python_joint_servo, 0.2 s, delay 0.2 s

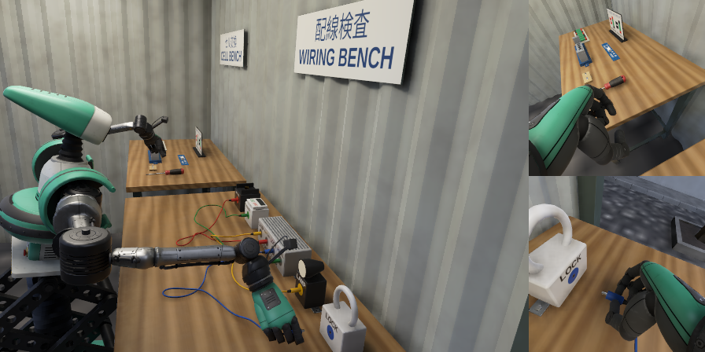R joints 93 102 -85 89 -128 69 -73, 416 -736 37, 38 -8 -92, -23 -97 -1, 2, tips 20 34 106, 19 57 108, 7 45 63, -10 43 56, -22 42 51. L joints 150 85 -119 121 -119 92 -70, 513 406 172, 40 -15 -90, -34 -94 0, 15, tips 17 -26 107, 17 -68 108, 6 -44 74, -10 -40 66, -21 -39 59. Torso joints 177. Base. Camera -32 -1244 625, 54 79 -30, 84 -55 5
right.servo_j([1.615, 1.774, -1.482, 1.547, -2.226, 1.206, -1.269])
right.gripper.move(0.002)
right.move_thumb(0.020, 0.034, 0.106)
right.move_index(0.019, 0.057, 0.108)
right.move_middle(0.007, 0.045, 0.063)
right.move_ring(-0.010, 0.043, 0.056)
right.move_little(-0.022, 0.042, 0.051)
left.servo_j([2.610, 1.477, -2.072, 2.117, -2.079, 1.602, -1.220])
left.gripper.move(0.015)
left.move_thumb(0.017, -0.026, 0.107)
left.move_index(0.017, -0.068, 0.108)
left.move_middle(0.006, -0.044, 0.074)
left.move_ring(-0.010, -0.040, 0.066)
left.move_little(-0.021, -0.039, 0.059)
torso.move(0.177)
base.move(0.000, 0.000, 0.000)

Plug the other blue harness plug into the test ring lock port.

right.servo_j([1.600, 1.739, -1.492, 1.505, -2.260, 1.191, -1.226])
right.gripper.move(0.000)
right.move_thumb(0.019, 0.040, 0.104)
right.move_index(0.019, 0.050, 0.105)
right.move_middle(0.007, 0.044, 0.063)
right.move_ring(-0.010, 0.042, 0.056)
right.move_little(-0.022, 0.041, 0.051)
left.move_middle(0.006, -0.044, 0.073)
